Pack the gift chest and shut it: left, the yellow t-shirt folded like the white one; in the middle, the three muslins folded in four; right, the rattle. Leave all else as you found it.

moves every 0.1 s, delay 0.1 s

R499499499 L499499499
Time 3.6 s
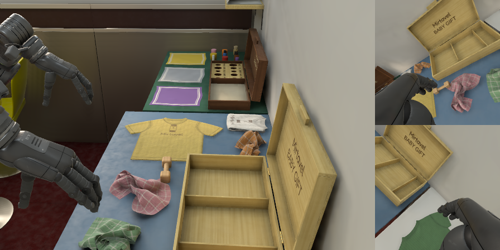C528 R439602368500600500599500511096t515488623i521606624m504606625r487607622l472604602e384592303 L408608483500600500401500489096t515512623i521394624m504394625r487393622l472396602e340599532

B500502500
B501506499
B502513498
B503520497
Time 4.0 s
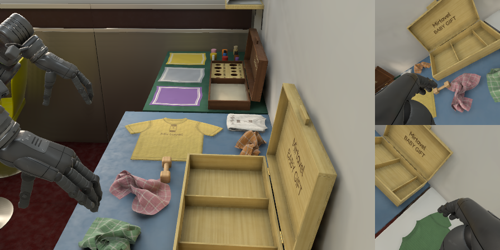C528 R439602369500600500599500510096t515488623i521606624m504606625r487607622l472604602e384592306 L408607484500600500401500490096t515512623i521394624m504394625r487393622l472396602e341599535

B504526496
B505531495
B506537494
B507543493
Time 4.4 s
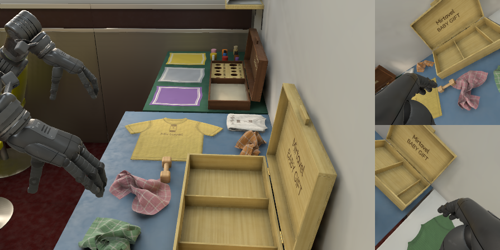C528 R439602380500600500600500509096t515488623i521606624m504606625r487607622l472604602e384592314 L410608495500600500400500491096t515512623i521394624m504394625r487393622l472396602e342599544

B507548493
B508552492
B509557491
B509560490
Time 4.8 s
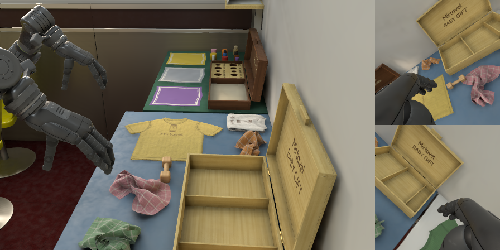C528 R439602398500600500600500507096t515488623i521606624m504606625r487607622l472604602e383592333 L413607514500600500400500493096t515512623i521394624m504394625r487393622l472396602e346599563

B509562491
B510565490
B511567490
B511568489
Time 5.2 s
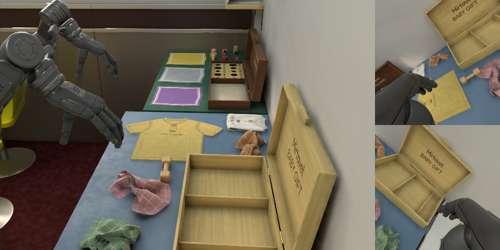C528 R441602425500600500600500503096t515488623i521606624m504606625r487607622l472604602e382592365 L418607542500600500400500496096t515512623i521394624m504394625r487393622l472396602e355599596

R499499501 B510568489
B510568489
B511569490
B511567490
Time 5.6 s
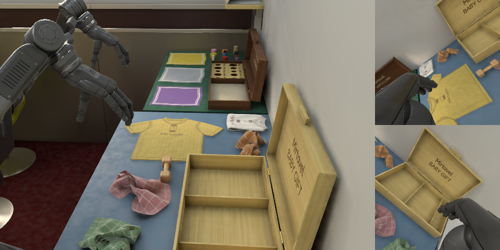C528 R443601451500600500600500500096t515488623i521606624m504606625r487607622l472604602e383592393 L424607568500600500400500500096t515512623i521394624m504394625r487393622l472396602e362599625

B510564490
B510563490
B509559491
B509555491
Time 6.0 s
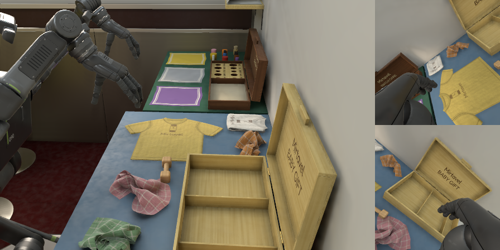C528 R446602475500600500600500497096t515488623i521606624m504606625r487607622l472604602e384592418 L431608593500600499400500503096t515512623i521394624m504394625r487393622l472396602e370599651

B508551492
B507548492
B506542493
B506537494
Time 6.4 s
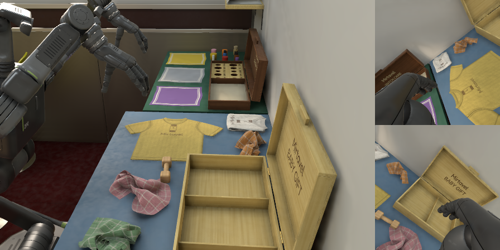C528 R449601493500600500600500495096t515488623i521606624m504606625r487607622l472604602e385592437 L437608611500600499400500505096t515512623i521394624m504394625r487393622l472396602e377599670

B505531496
B504525497
B502519497
B501512498
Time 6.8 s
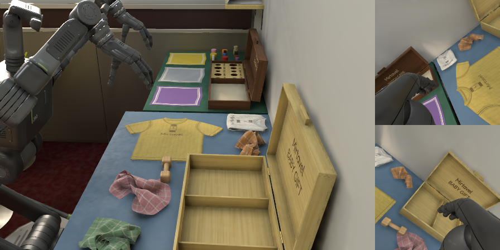C528 R451602503500600500600500494096t515488623i521606624m504606625r487607622l472604602e386592447 L440608621500600499400500506096t515512623i521394624m504394625r487393622l472396602e381599681

B501506499
hold
hold
hold
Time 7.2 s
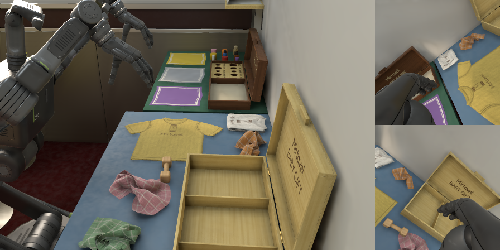C528 R451601504500600500600500494096t515488623i521606624m504606625r487607622l472604602e386592449 L440607622500600500400500506096t515512623i521394624m504394625r487393622l472396602e382599682

hold
R498500503500498500500t500501500i500499500m500499500r500499500l500499500 L503500497500502500500t500499500i500501500m500501500r500501500l500501500
R497503505500496500500t500506501i500494501m500493500r500493500l500495503 L507502491500504500500t500494501i500506501m500507500r500507500l500505503
R496507507500494500500t500511501i500489501m500488500r500488500l500492504 L513504484500507500500t500489501i500511501m500512500r500512500l500508504
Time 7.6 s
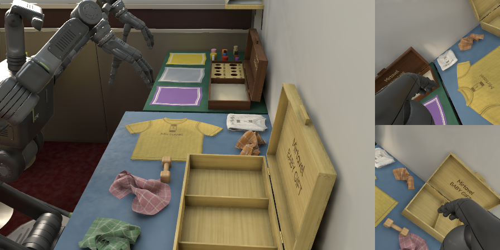C528 R450602505500600500600500495096t515489623i521604625m504606625r487606622l472603603e386592449 L441608621500600500400500508096t515511623i521396625m504395625r487394622l472397603e382599682

R496509509500492500500t500515501i500486501m500488500r500488500 L518506479500509500500t500485501i500514501m500512500r500512500
R495512512500489500500t500513500i500488500m500488500r500488500l501493503 L523509474500511499500t500487500i500512500m500512500r500512500l501507503
R494514515500487500500t500512500i500489500m500488500r500488500l501493503 L526512471500513499500t500488500i500511500m500512500r500512500l501507503
R493516516500487500500t500506500i500491500m500489500r500489500l500489502 L527513471500514500500t500498500i500499500m500503500r500506500l500508502
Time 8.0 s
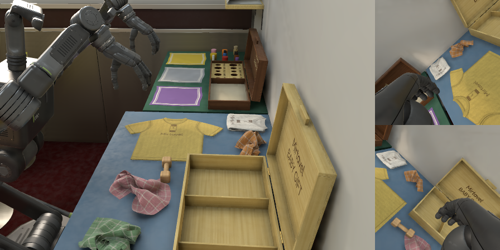C528 R449607509500600500600500509068t515506624i521588626m504589625r488589622l472594607e387594448 L450611612500600500402500522068t515494624i521412626m504411625r488410622l472406607e388599678

R493517516501488500500t500506500i500496500m500495500r500495500 L527514471500513500500t500490500i500504500m500502500r500506500l500509501e521500483
R494518516501488500500t500503500m500499500r500497500l500494500 L525515471500513499500t500498500i500502500m500502500r500502500l500502500
R494518515500488499500t501513499i500494499m500498499r500499500 L524515471500512499500t500496500i500504500m500505500r500504500l500503500
R495519515500489499500t500499500i500499500m500499500 L523516471499512499500i500504500m500505500r500502500
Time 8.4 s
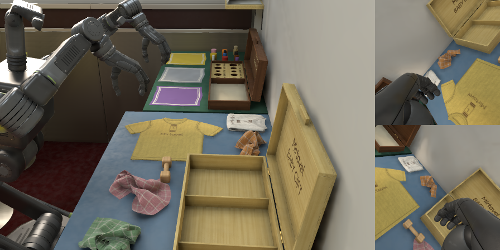C528 R447614516500600500596500527054t515513624i521582626m504582625r488581622l472583609e389599447 L461618600500600500409499541057t515487624i521416626m504415625r488417622l473414609e398599671

R495520514500489500500t500509499i500494500m500496500 L523517471499512499500t500488499i500506500m500502500
R495521514500489500500t499496500i500502500m500499500 L522519472500511500500t500499500i500501500m500502500
R496521514501490500500 L521519473500511500500t500503500i500500499m500501500
R496522514501490500500m500501500 L520519473500510499500i500499500
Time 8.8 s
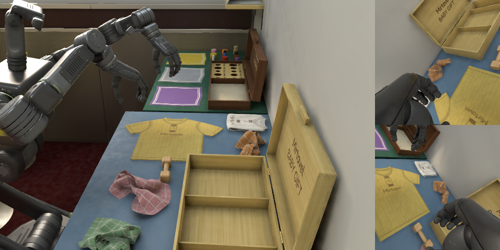C528 R445623522500600500591500542047t515517624i521578625m504579625r488581622l473583609e390604446 L472626588499600500417499556048t515483624i521420626m504419625r488419622l473417609e407602662

R496522514500490500500 L519520474499510499500e517509479
R496523513500491500500e504509500 L518521474500510499500e515509479
R496524513500491500500 L518521475500509499500e516512477
R497524513500492500500 L516521475500508500500e516512475
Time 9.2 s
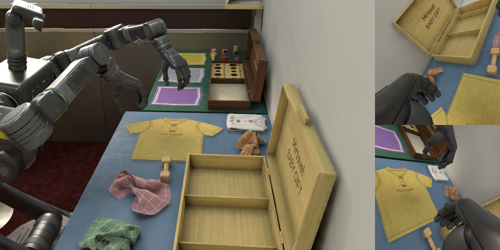C528 R444634528500600500584500554051t515514624i521580625m504580625r488581622l473583609e392608446 L480635577500600500426500568052t515487624i521420626m504420625r488419622l473417609e414606653

R497524513500492500500 L515522475500508500500e515514475
R498525512500492500500 L515524475500508500500e513514475
R498525511500492500500 L515524475499508499500
R499525512501493500500 L513523476499508499500
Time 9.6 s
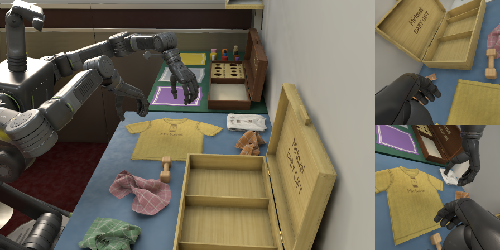C528 R443646534500600500576500565051t515514624i521580625m504580625r488581622l473583609e395614447 L488646565500600500436500577052t515487624i521420626m504420625r488419622l473417609e422613640

R499525512501493500500 L511523476500507499500
R499526511500494500500 L511524477500506500500
R499527510500494500500 L511526477500506500500
R499529510500494500500 L510528478500506499500
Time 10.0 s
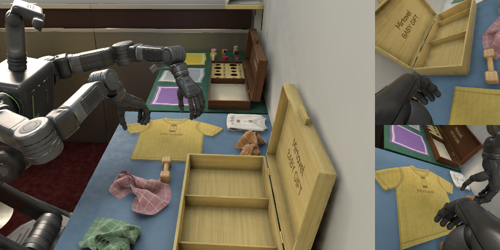C528 R443657538500600500570500572051t515514624i521580625m504580625r488581622l473583609e398620448 L494657555499600500444500583052t515487624i521420626m504420625r488419622l473417609e426620628

R500530510500494500500 L509530478500505499500
R500531510500495499500 L508531479500505500500
R499532510500496499500 L507532479500505500500
R499529509500496500500 L505529482500504499500e500514472
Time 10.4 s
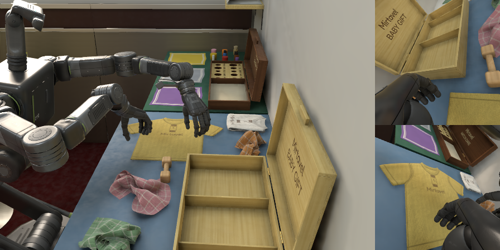C528 R444669542500600500564500576051t515514624i521580625m504580625r488581622l473583609e400626449 L498669546499600500450499586052t515487624i521420626m504420625r488419622l473417609e428626619

R499524507500497500500 L503524485499503499500
R499517505500498500500 L502517490
R499512504 L501513494500501500500
R500505502 L500505497
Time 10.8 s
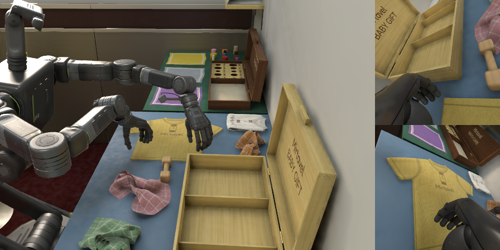C528 R444679544500600500561500579051t515514624i521580625m504580625r488581622l473583609e401631451 L499679540500600500453500588052t515487624i521420626m504420625r488419622l473417609e428631609

hold
hold
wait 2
R499499501
R499498501 L499498502
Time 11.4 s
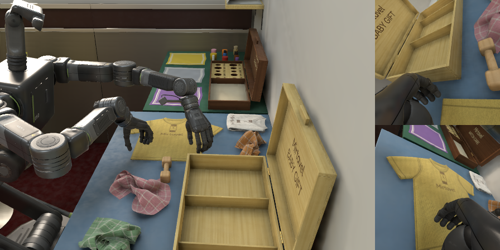C528 R444680544500600500561500579051t515514624i521580625m504580625r488581622l473583609e402632451 L500680540500600500453500588052t515487624i521420626m504420625r488419622l473417609e427632607

R498498502 L498497502
hold
hold
hold
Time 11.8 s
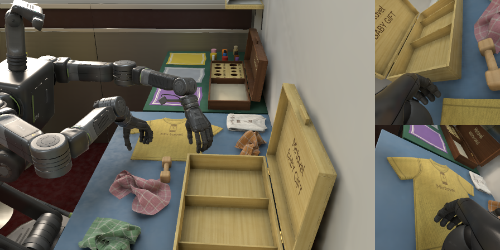C528 R443680545500600500561500579051t515514624i521580625m504580625r488581622l473583609e402632452 L499679540500600500453500588052t515487624i521420626m504420625r488419622l473417609e427632608

R499500501 L498500501
R500502501 L498502501
R500506500500499500500 L498506502
R500508500e500502500 L498508502
R500511500e500503500 L497510502
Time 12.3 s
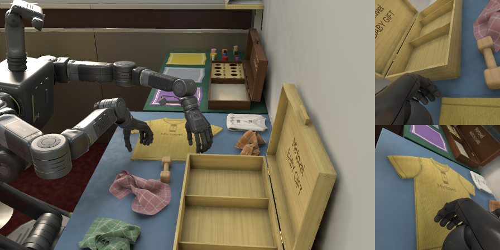C528 R444682544500600500561500580051t515514624i521580625m504580625r488581622l473583609e402633451 L499682540500600500453500588052t515487624i521420626m504420625r488419622l473417609e427633608

R501512500 L497511502
R501511500 L497511502
R500509501 L498510501
R500507501 L498507501
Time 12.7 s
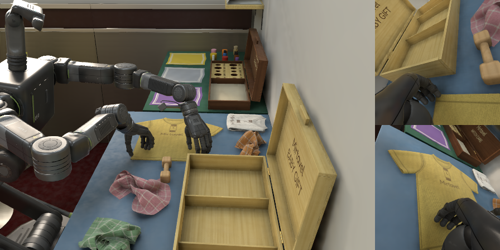C528 R444686544500600500561500579051t515514624i521580625m504580625r488581622l473583609e402635452 L498687540500600500453500588052t515487624i521420626m504420625r488419622l473417609e427635609

R500504500 L498503501
R499501500
hold
R499499501 L499499501
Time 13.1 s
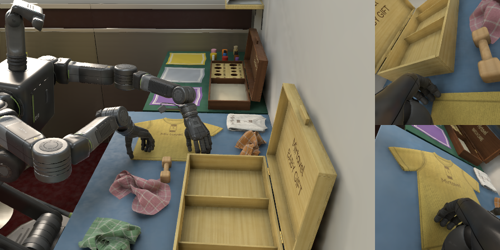C528 R445688544500600500561500579051t515514624i521580625m504580625r488581622l473583609e401636452 L498688540500600500453500588052t515487624i521420626m504420625r488419622l473417609e427637609

hold
hold
L498499501
R499500501 L498500501
R499502501 L499502501
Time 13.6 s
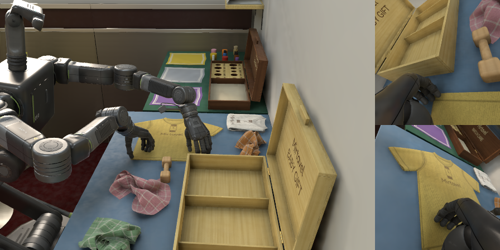C528 R445688544500600500561500579051t515514624i521580625m504580625r488581622l473583609e402636452 L498688540500600500453500588052t515487624i521420626m504420625r488419622l473417609e427637610

R499503501 L499502501
R499503501 L499503501
R499504500
Rm500501501
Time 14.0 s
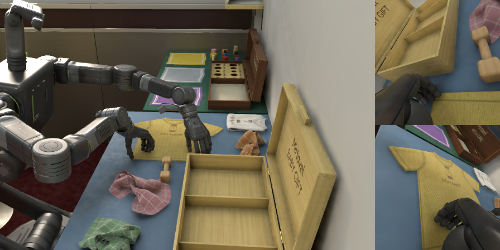C528 R445689544501600500561499579051t514513624i521580625m504579625r488581622l473583609e401637452 L498689540500600500453500588052t515487624i521420626m504420625r488419622l473417609e427637609

R499503500t501500501
Rm500502501 L499503501t500499500
hold
Rt501499500i500501501
Li500500499
hold
Rt501503500i500497500m500498501r500497500l500497500 Lt500497500i500503500m500503500r500503500l500503500
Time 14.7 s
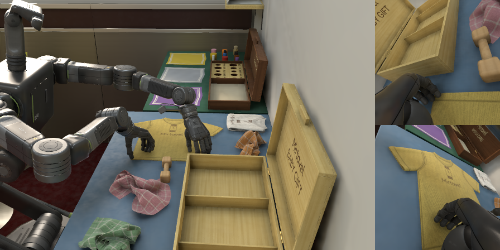C528 R445689544501600500561499580051t515513625i521580626m504580625r488581622l473583609e402636452 L498689540500600500453500588052t515487624i521420625m504420625r488419622l473417609e427637609

Rt500505500i500495500m500495500r500495500l500495500 Lt500495500i500505501m500505500r500505500l500505500
R499503500i500494500m500495500r500495500l500495500 Lm500505500r500505500l500505500
Rt500505500i500494500m500495500r500495500l500495500 Lt500495500i500505500m500505500r500505500l500505500
Rt500505500i500494500m500495500r500495500l500495500 Lt500495500i500505500m500505500r500505500l500505500
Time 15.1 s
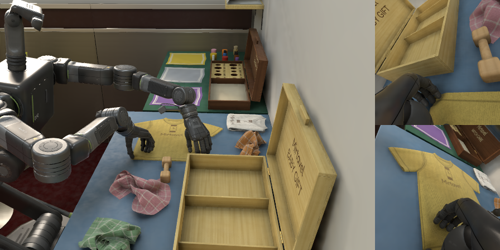C528 R445689544501600501561499580043t515517625i521575626m504575625r488575622l473577609e402636452 L499689540500600500453500588045t515484624i521423626m504426625r488425622l473423609e427637609

R498502500t500505500i500493500m500495500r500495500l500495500 Li500505500m500505500r500505500l500505500
Rt500505500i500493500m500495500r500495500l500495500 Lt500495500i500505500m500505500r500505500l500505500
R498503500t500505500i500493500m500495500r500495500l500495500 Lt500495500i500505500m500505500r500505500l500505500
Rt500505500i500492499m500495500r500495500l500495500 Lt500495500i500505500m500505500r500505500l500505500
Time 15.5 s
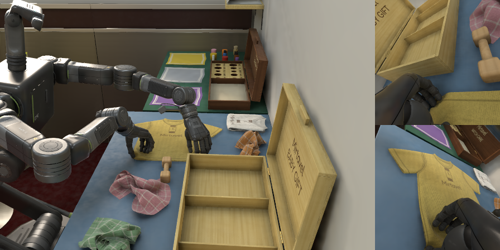C528 R445689545501600501561499579032t515522625i521568626m504569625r488569622l472570609e402636452 L499689540500600500453500588035t515481625i521429625m504432625r488431622l472430609e427637609

Rt500506500i500492499m500495500r500495500l500495500 Lt500494500i500505500m500505500r500505500l500505500
Rt500506500i500493500m500495500r500495500l500495500 L499502502t499494500i500505500m500505500r500505500l500505500
Rt500506500i500494500m500495500r500495500l500495500 Lt499493500i500505500m500505500r500505500l500505500
Rt500506500i500493500m500495500r500495500l500495500 L499503502t499493499i500505500m500505500r500505500l500505500
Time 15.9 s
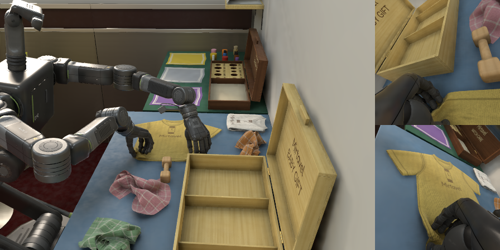C528 R445689544501600500561499579021t515527625i521562626m504564626r488563622l472564609e402636452 L498689540500600500453500588026t516477625i521434625m504438625r488437622l472435609e427637609

Rt500506499i500492499m500494499r500495500l500495500 Lt499492499i500505500m500505500r500505500l500505500
Rt500506500i501492499m500494500r500494500l500495500 L499503501t499492499i500506500m500505500r500505500l500505500
Rt500506500i501492499m500495500r500494500l500495500 Li500506500m500505500r500505500l500505500
Rt500505500i500498499m500495500r500494500l500495500 Lt498494500i500506500m500505500r500505500l500505500
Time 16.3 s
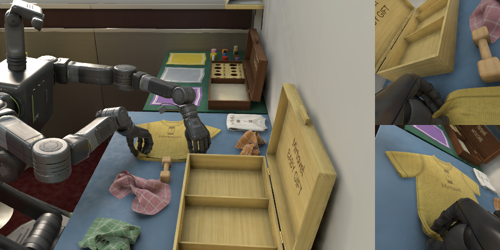C528 R445689545501600501561499579007t515534625i521555626m504557625r488556622l472558609e402636452 L498689540500600500453500588014t517471625i521441626m504444625r488443622l472442609e427637609

Rt500506500m500494500r500494500l500495500 Lt498494500i500506500m500505500r500505500l500505500
Rt501506500m500494500r500494500l501495500 Li500506500m500505500r500506500l500505500
Rt501507500m500494500l501495500 Lt498498499i500506500m500506500r500506500l501505500
Rt501508499m500494499 Li500507499
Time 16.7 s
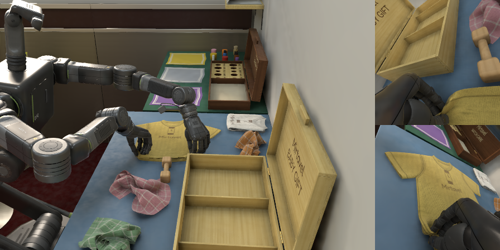C528 R445689544501600500561499579000t514539625i521555626m504552626r487549622l472552609e402636452 L498689540500600500453500588005t517469626i521447626m504450626r488450622l472448609e427637609

R498504500t501506499m500497499 Lt499483495i499507497m500503498
Rt502517494i500491498m501494497 L499502502t501471490i499511495m500505496
Rt503529487i499485494m501491495 Lt503462484i498515493m501507495
R498503500t505536481i498481491m502488493 L500502501
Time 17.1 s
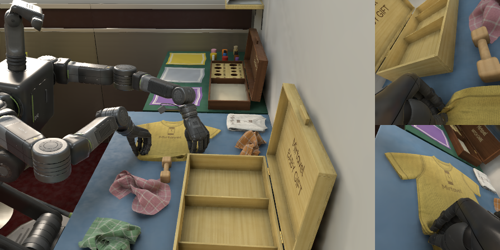C528 R445689545501600500561499580000t515541626i521555626m503551626r488547622l473549609e402636452 L498689541500600500453500588000t517466625i521450625m504452625r488453622l473451609e427637609

Rm502488494 Li497517492
R498503500t504534482i496482492m500488494
R497504500i491485493 L499503501t502465484m499510495
hold
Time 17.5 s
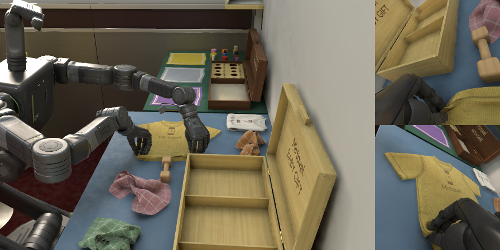C528 R445689544501600500561499579000t514543625i521554626m504551626r488547622l473549609e402636452 L498689540500600500453500588000t517465625i522450626m506451626r488453622l473451609e427637609

Ri501481492 Li497518491
Li497519491m500511494
hold
Ri492484493
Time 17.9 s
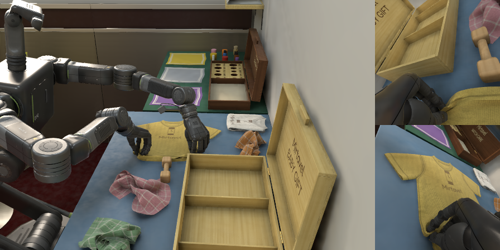C528 R445689544501600500561499579000t515544624i528551625m502550626r488547622l473549609e402636452 L498689540500600500453500588000t517464625i521449626m505451626r488453622l473451609e427637609

Ri491486494 Lt503465483
Rt505532484i494484493
R499503500i499480491
hold
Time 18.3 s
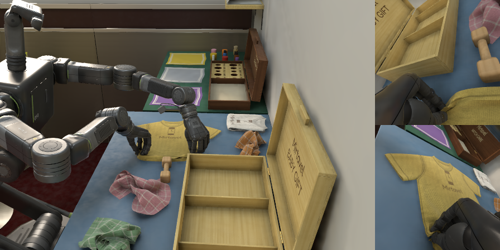C528 R445689544501600500561499579000t513545624i522555627m501551626r488547622l473549609e402636452 L498689540500600500453500588000t517464625i521449626m505451626r488453622l473451609e427637609

hold
hold
Ri495481491
L500502502
R498500501 L500499502
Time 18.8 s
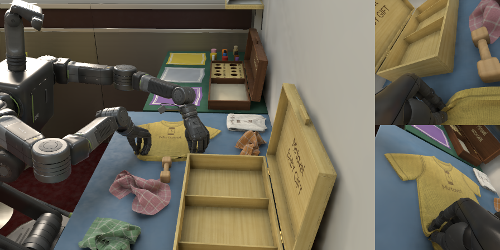C528 R445689544501600500561499579000t512546624i521555626m501551626r488547622l473549609e402636452 L498689540500600500453500588000t517464625i521449626m505451626r488453622l473451609e427637609

R499495501i500479491 L500495503
R499488503 L500487503
R499480504 L500479504
R498473505 L499472504
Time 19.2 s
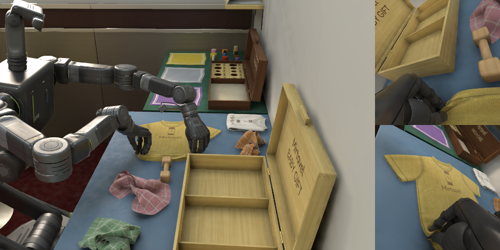C528 R445686545500600500561500579000t513546624i522556627m501552627r488547622l473549609e402634452 L499686541500600500453500588000t517464625i521449626m505451626r488453622l473451609e428635610

R498470505 L499469505
R499469505 L499468505
R499469505 L499468505
R499469505500501501500 L499469505500500499500
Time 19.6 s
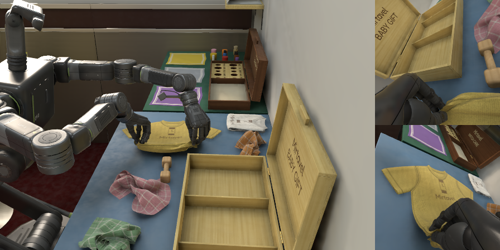C528 R445673547500600500561500579000t513546624i523556627m501552627r488547622l473549609e403628454 L499673543500600500453500588000t517464625i521449626m505451626r488453622l473451609e428629612

R499468505 L499468505
R499468505 L498468505500500497500e500482504
R498469505 L497469504499500496500e500483507
R497468505 L497468505499500495500e499484510
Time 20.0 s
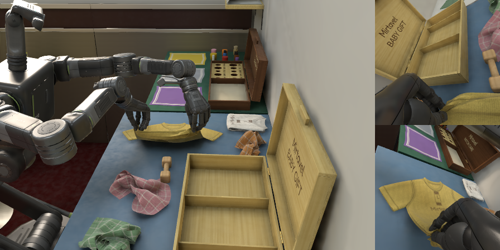C528 R445662548499600500561500579000t513546624i523556627m501552627r488547622l473549609e404623455 L499662544502600500453501588000t517464625i521449626m505451626r488453622l473451609e428624613

R497468505 L497468505499500495500
R498468504 L496469505500500494500
R498469504 L496469504500500494500
R497468504e500482506 L496468504499500494500
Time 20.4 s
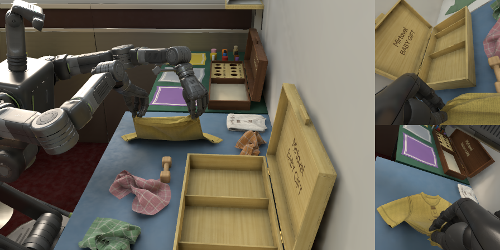C528 R444647550499600500561500579000t513546624i523556627m501552627r488547622l473549609e405615458 L498648546511599500454506588000t517464625i521449626m505451626r488453622l473451609e426616619

R497469504 L496469504499500494500
R497468504 L496468504499500494500
R497469504 L496468504499500494500
R497468503 L497468504500500494500
